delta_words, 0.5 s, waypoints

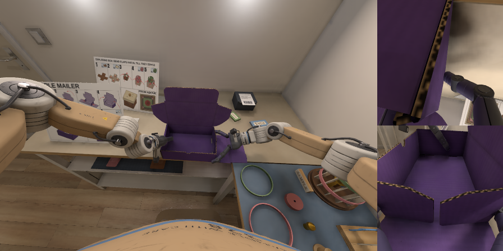R 110 543 344, -91 40 4, 5 0 100, 126, tips 0 -91 134, 0 82 140. L -115 529 371, 20 74 65, -97 22 5, 6, tips 0 12 145, 0 -11 144. Base. Head 0 49. Camera 1364, 0 75 66, 100 0 0

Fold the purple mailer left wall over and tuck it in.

R left 1 near 1 tipaway 0t500513507i500482507 L right 1 down 9 tipaway 2 tipleft 4 close 6t500488494i500515493 B500500500
